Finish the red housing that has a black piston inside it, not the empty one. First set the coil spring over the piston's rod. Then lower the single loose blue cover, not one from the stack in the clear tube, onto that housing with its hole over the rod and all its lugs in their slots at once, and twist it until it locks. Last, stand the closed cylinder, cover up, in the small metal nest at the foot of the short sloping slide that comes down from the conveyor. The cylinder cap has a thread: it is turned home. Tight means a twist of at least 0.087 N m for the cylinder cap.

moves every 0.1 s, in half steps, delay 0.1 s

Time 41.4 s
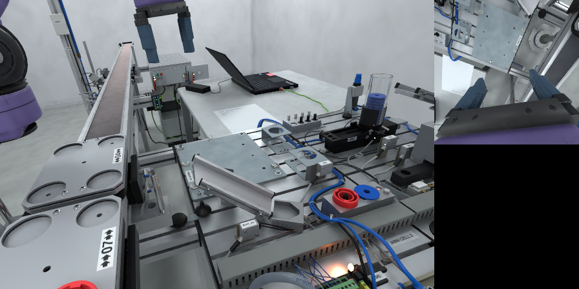C528 R475520396506600500434504425094e444435341

hold
R506506508499494498500
R515514521495486494492
R523522531491478492500
R526528535490472490482
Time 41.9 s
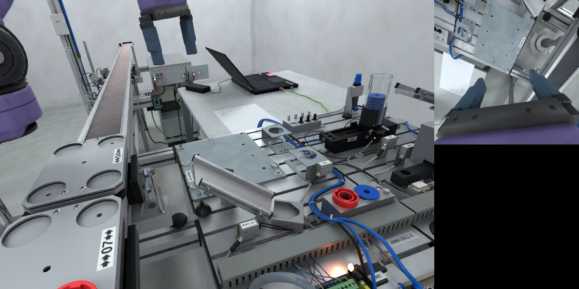C528 R477522398509600499438505422094e445436344

R526532538492468486500
R525532537491468484491
R522534533491468484500
R521536532494466485491
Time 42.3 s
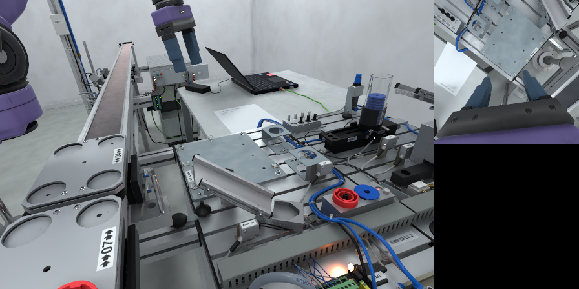C528 R483530407520598494461503408067e447441355

R519536529495466484500
R515536527497468482492
R513538525497468482500
R514540522497468482491
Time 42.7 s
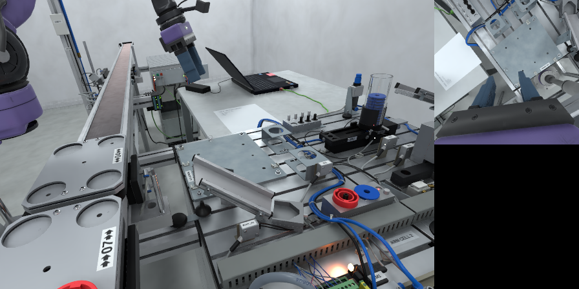C528 R486537413532595497483502401050e448445362

R511542519500468483500
R510542517500468483495
R510542517501468482500
R507544517503468483500
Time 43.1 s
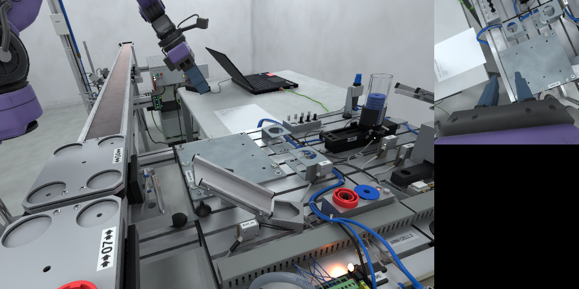C528 R490548418546589506512501401036e448450368

R508548514503468483500
R507550512504466482500
R505550514505468484500
R504548512505474486500
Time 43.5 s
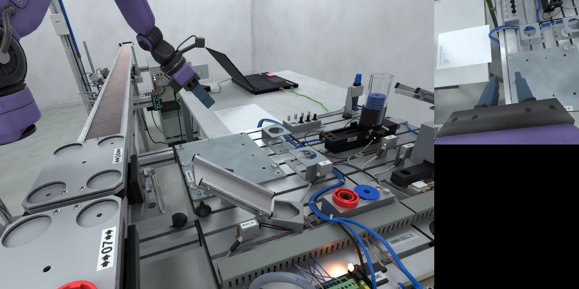C528 R491559421554582521536500407036e449456371

R503540510504482492500
R502530506502490496500
R502520503
R501508502502498499500
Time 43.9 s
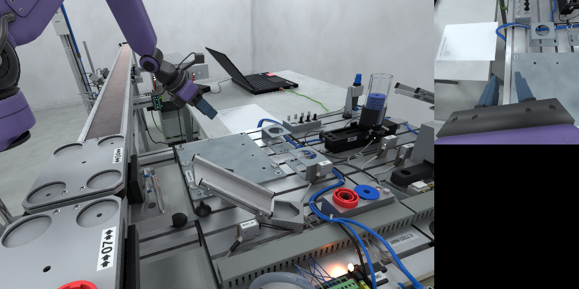C528 R492567423556578529547499412036e451464372

hold
hold
hold
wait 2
R500522487
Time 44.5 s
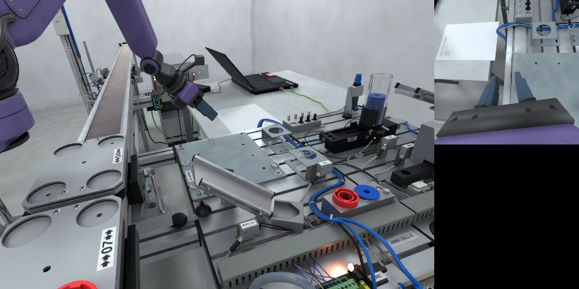C528 R492568423556578530547500412036e451465372

R501546474
R501554477
R499550486
R500538493
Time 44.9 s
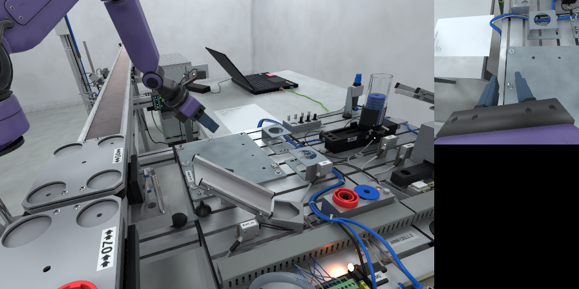C528 R492577419556578530547500412036e453471373

R500524497
R500512500
hold
hold
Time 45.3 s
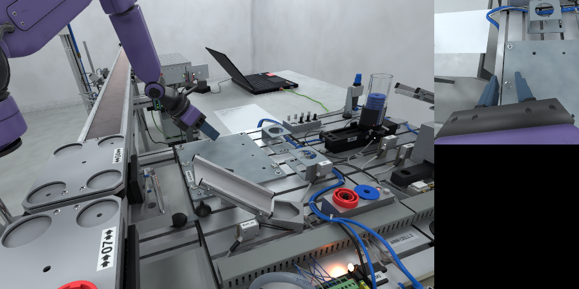C528 R492582418556577530547500412036e453476374

R499500498500500500474
hold
hold
hold
hold
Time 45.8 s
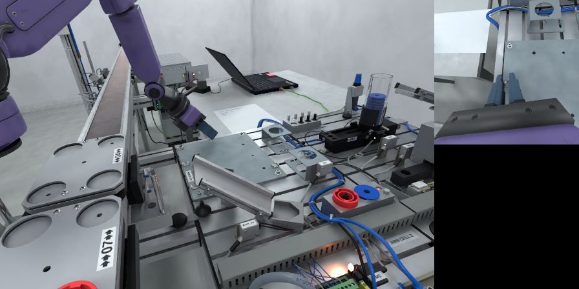C528 R492582418556577530547500412013e453476374

hold
R500500500500500500496
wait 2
R505476496
R512452486
R529446461
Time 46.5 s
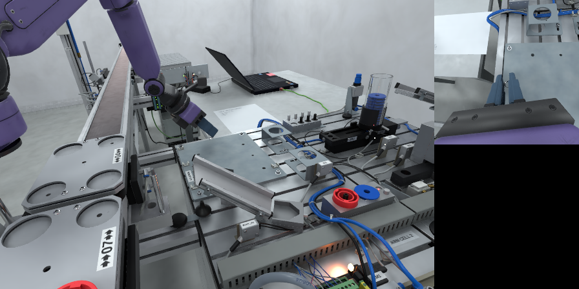C528 R492578417556577530548500412014e453474373

R546452438500504500500
R558464427500512500500
R562474422500518500500
R564482418500522500500
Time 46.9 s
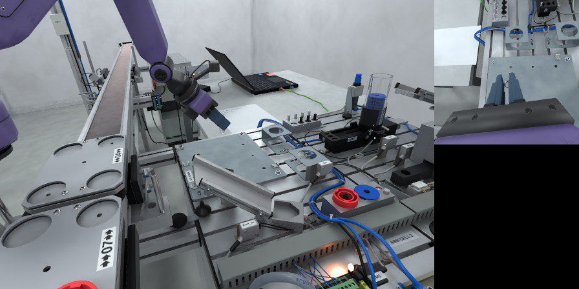C528 R503568403557578527542500409014e458464362

R563486416500524500500
R563488416498526501500
R563490416497528500500
R563494416499528498500
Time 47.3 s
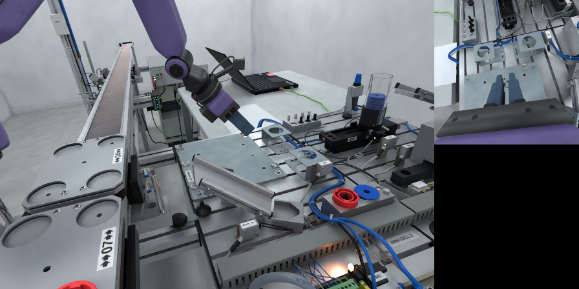C528 R517565384561578515524500403014e466460351

R563494416500528500500
R563494416500528500500
R563496416500526500500
R563498416500526500500
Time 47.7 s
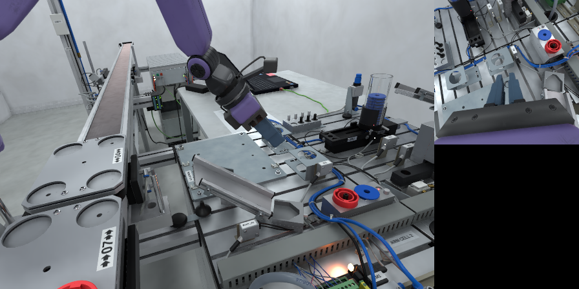C528 R531564365563578502503500400014e474459343

R563500416500526500500
R561502418499524498500
R559504419499522498500
R552506429500516500500
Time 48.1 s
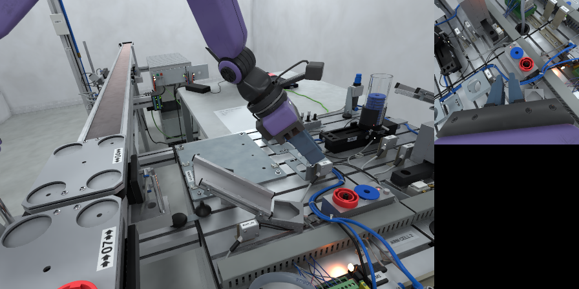C528 R545564347562578490484500401014e482461334

R545508440500512500500
R534506458
R521504475
R510502487
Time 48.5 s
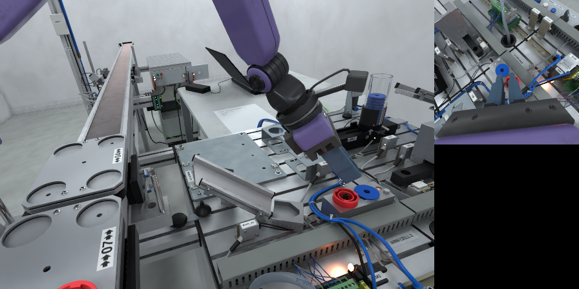C528 R554566335561578485476500403014e488463327

hold
hold
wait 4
R496512495
R496522491
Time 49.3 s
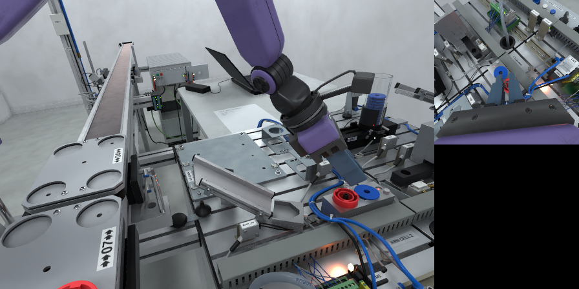C528 R555566334561578485477500403014e489464326

R498520494
R499516498
R499516498
R500514500
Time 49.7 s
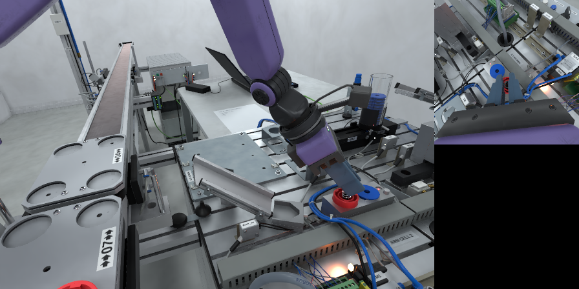C528 R554571332561578485477500403014e490467325

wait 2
R500500500
hold
R500500500500500500514
R500500500500500500510
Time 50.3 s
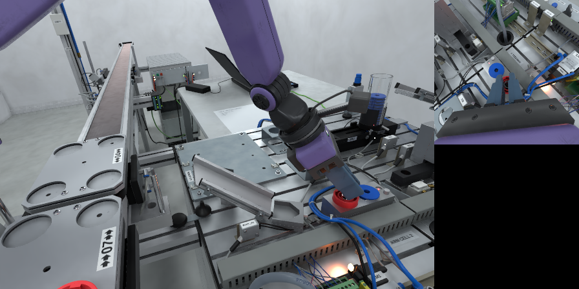C528 R554572333561578485477500403014e491468326

hold
hold
hold
hold
hold
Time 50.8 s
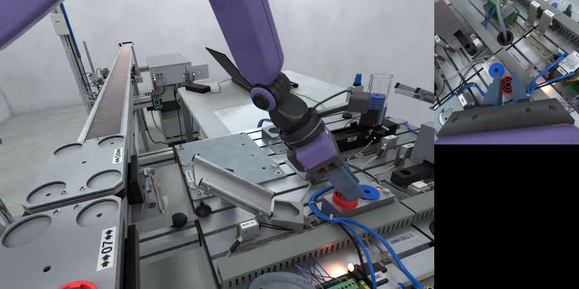C528 R554572333561578485477500403024e491468326

hold
R501490502502498506503
R503482500503496515512
R503484500503494518500
R503486500503492520500
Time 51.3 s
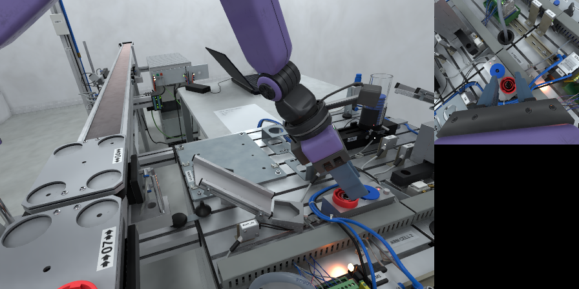C528 R555569333556582488479500402036e491466325

R504486502504492519508
R505490504502492516500e504490499
R508494501501494514500
R508496501502494513500
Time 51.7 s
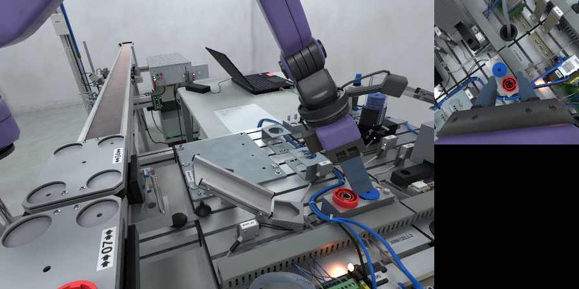C528 R556567333545589492484499401044e492462325

R508496504501494512500
R508498504501494514508
R512502506503492520500
R516506508503488528500
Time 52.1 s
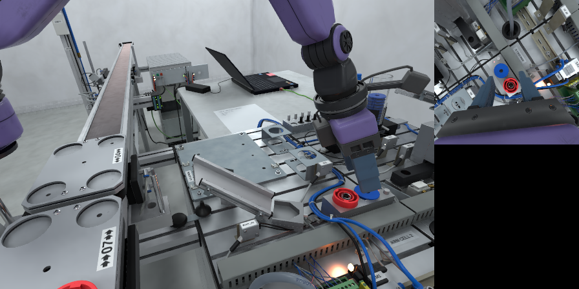C528 R558566334535594495489499401052e494463324

R516510511504486532500
R514514512502486533500
R512516506501488529500
R509516506501490524500
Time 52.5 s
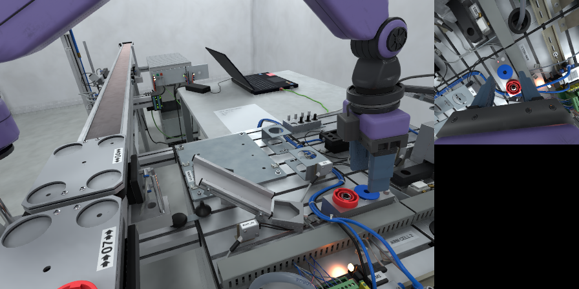C528 R561569336511599499499500400052e500472322

R507518502500494517500
R502518503500496510500
R500510500
R500504500
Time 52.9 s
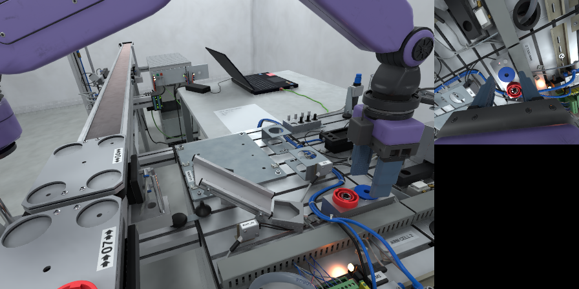C528 R562573337500600500503500400052e505483323

hold
hold
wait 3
R502508499
R502518499
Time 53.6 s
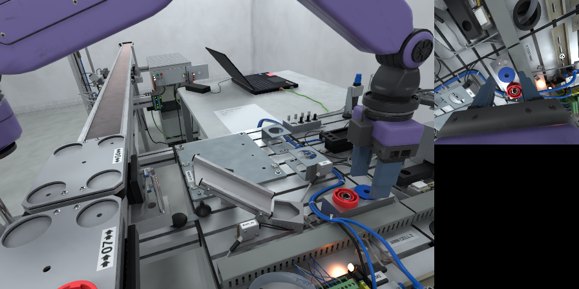C528 R562573337500600500503500400052e505483323

R503516500
R501510502
R500506500
R500506500
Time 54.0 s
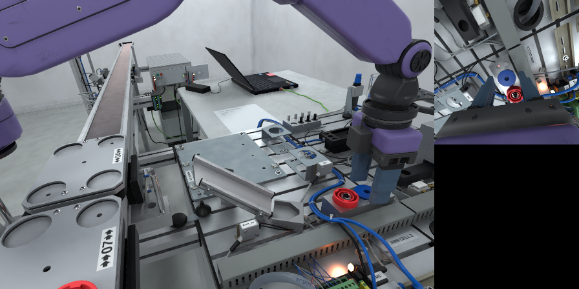C528 R563576337500600500503500400052e505486323

hold
hold
hold
R500500500500500500482
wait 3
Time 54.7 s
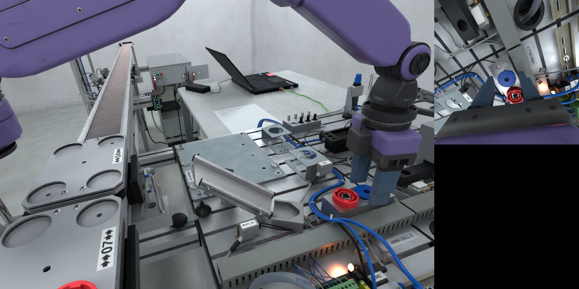C528 R563577337500600500503500400052e506486323

hold
hold
hold
hold
R499490498500508500492
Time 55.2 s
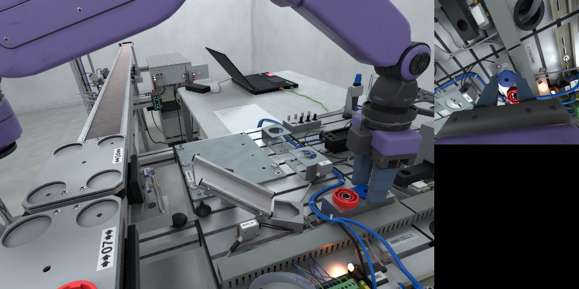C528 R563577337500600500503500400038e506486323

R496480498500516500500
R493478498500526500500
R490480497500534500490
R488484497500536500500
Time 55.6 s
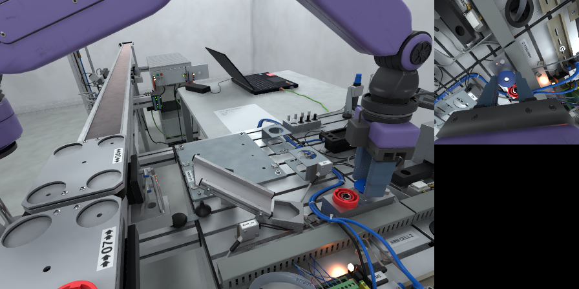C528 R562573336500600500491500400038e505483323

R484488495500536500500
R481492494500536500500
R481494494500536500500
R481496494500536503500
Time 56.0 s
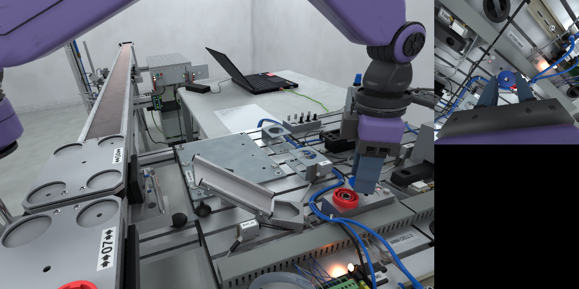C528 R558570335500600500460500408038e503477322

R481496494500534503500
R481498494500530500500
R481502494500526500500
R485504496500518500500
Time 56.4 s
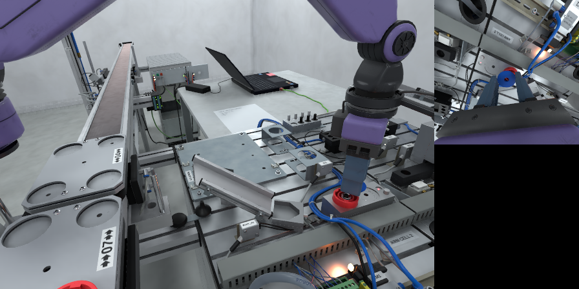C528 R554570334500600500440500420038e501473322

R490506497500510500500
R496504498
R497502500500502500500
hold
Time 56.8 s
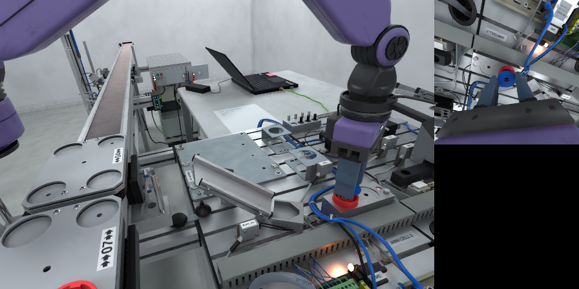C528 R552571333500600500433500426038e500472322

hold
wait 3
R502504499
R500510500
R500510500
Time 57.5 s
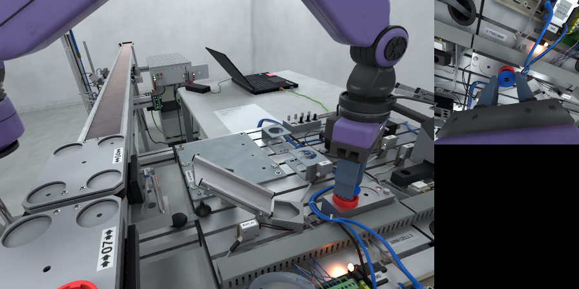C528 R552571333500600500433500426038e500472322

R500506500
hold
hold
R500502500
R500504500
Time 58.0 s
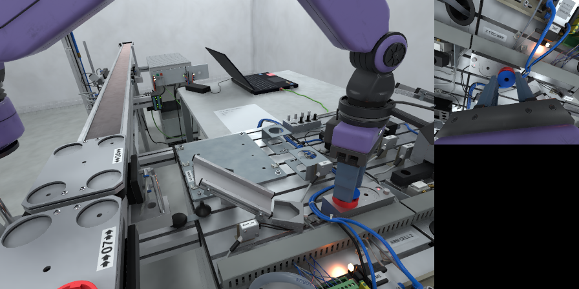C528 R552572333500600500433500426038e501473322

R500504500
hold
R500502500
hold
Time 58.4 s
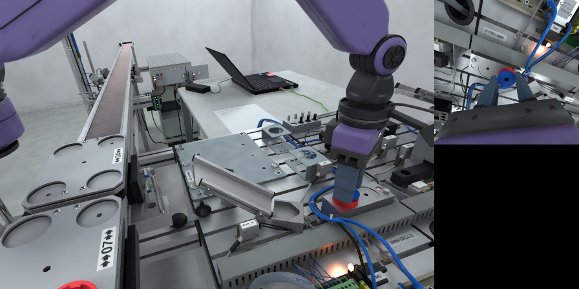C528 R552573333500600500433500426038e501473322

R500502500
R500504500
hold
hold
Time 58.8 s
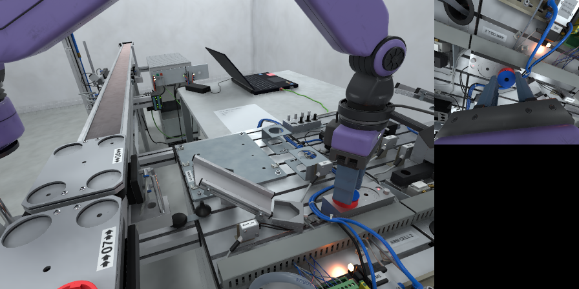C528 R552574333500600500433500426038e501474322

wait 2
R500502500500500500514
R500504500500500500507
R500502500
hold
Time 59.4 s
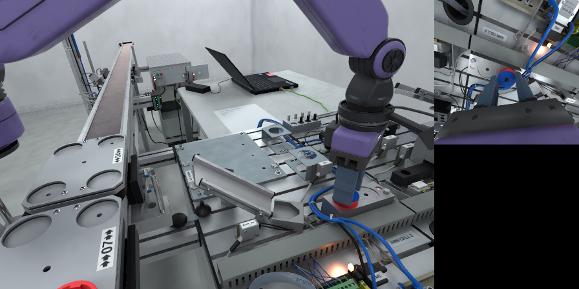C528 R552574333500600500433500426038e501474322

hold
hold
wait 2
R500494500
R500490500500500500481
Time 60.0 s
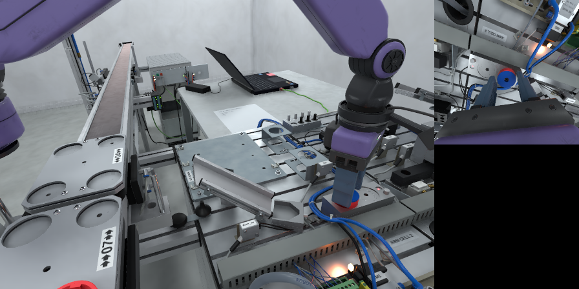C528 R552574333500600500433500426045e501474322

R500492500
hold
hold
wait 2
R500504500
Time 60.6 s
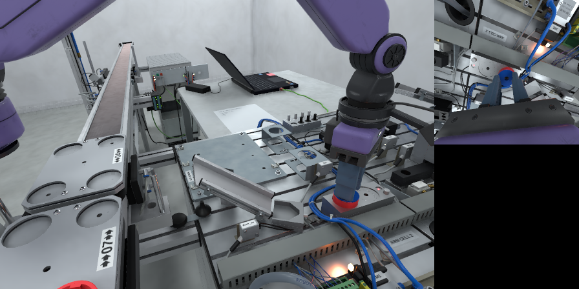C528 R552573333500600500433500426026e501473322

R500510500
R500510500
R500508500500504500500
R500510500500524500500
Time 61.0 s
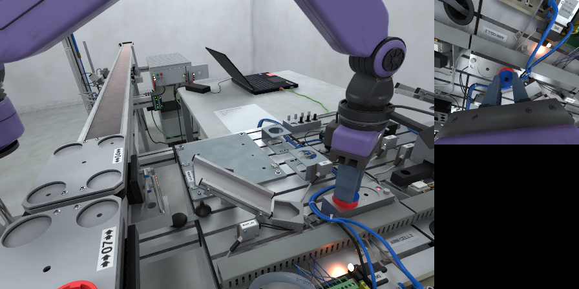C528 R552574333500600500432500426026e501474322

R500510500500548500500
R500508500500560500500
R500508500500560500500
R500508500500550500500
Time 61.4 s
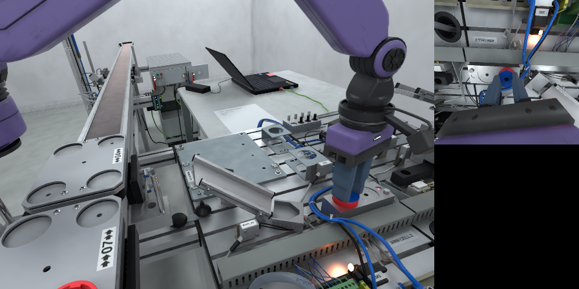C528 R552574333500600500411500455026e501474322

R499508498500540500500
R499508498500534500500
R500508500500530500500
R500508500500530500500
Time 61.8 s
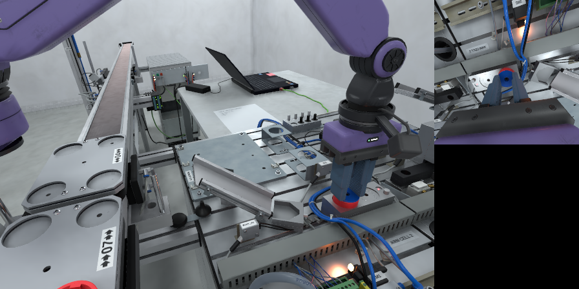C528 R552574333500600500402500483026e501474323

R500508500500530500500
R499508498500530500500
R499508498500528500500
R500508500500518500500
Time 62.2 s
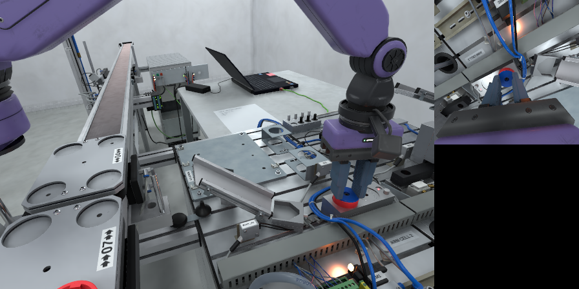C528 R552574333500600500400500505026e501474323

R498508501
hold
hold
R498510501500502500500
R498510501500506500500
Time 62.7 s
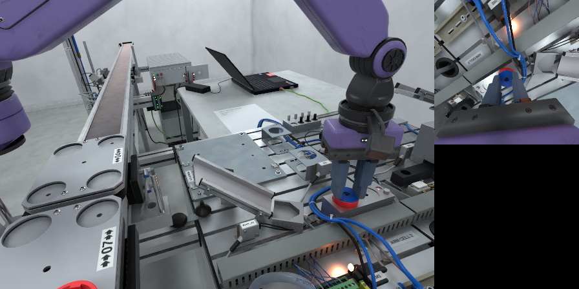C528 R552574333500600500401500510026e501474323

R500510500500512500500
R499510498500520500500
R499510498500524500500
R500510500500524500500
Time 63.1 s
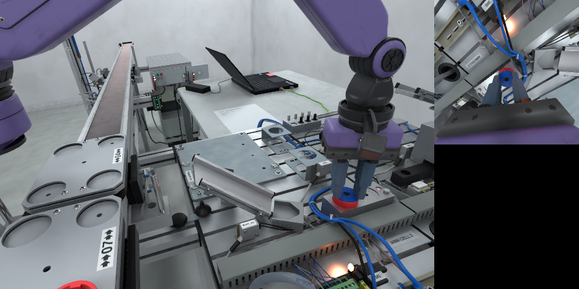C528 R552574333500600500402500521026e501473323

R498510501500524500500
R500510500500522500500
R500510500500514500500
hold
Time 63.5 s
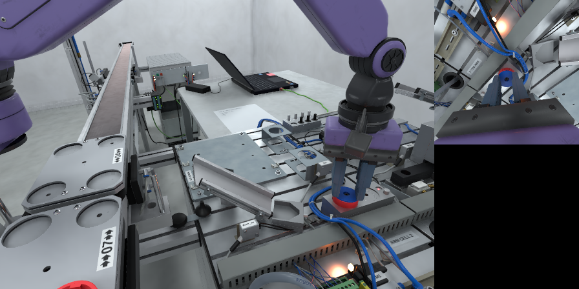C528 R552574333500600500407500536026e501474324

hold
R500502500
R500494500500500500522
R500494500
hold
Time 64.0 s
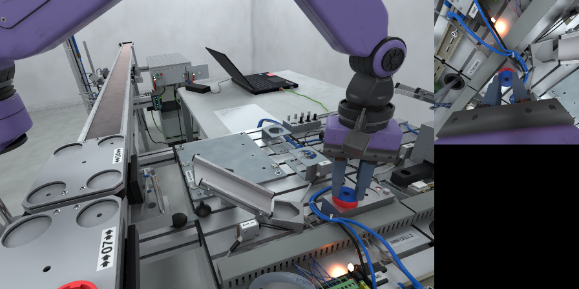C528 R552574333500600500407500537026e501473324

hold
hold
hold
hold
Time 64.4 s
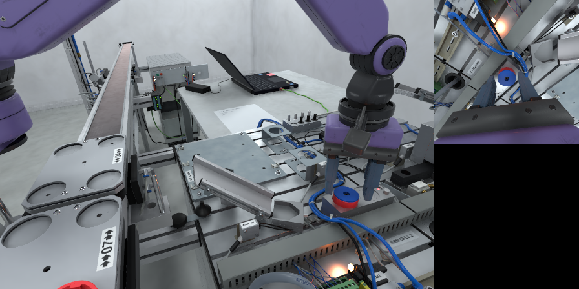C528 R552573333500600500407500537048e501473324

hold
R500504500
R500510500
R500512500
R500508500
R500504500
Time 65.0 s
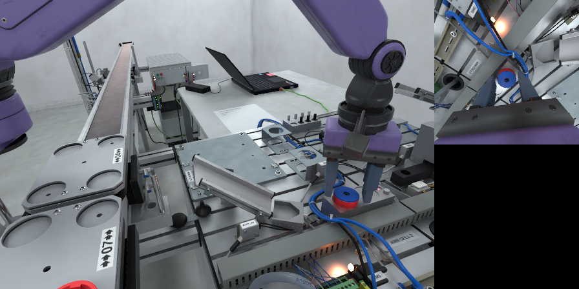C528 R552575333500600500407500537048e501474324

R500502500
hold
hold
R500500500500500500485
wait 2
